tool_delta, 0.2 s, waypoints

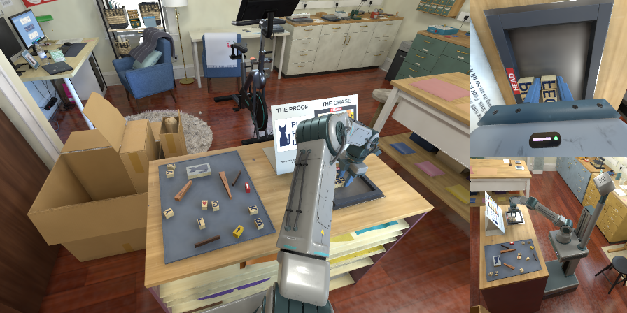R 453 689 625, 0 100 0, 28 0 -96, 33. Base. Camera 719, 0 67 75, 100 0 0

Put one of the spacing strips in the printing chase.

R500500482 B500500500
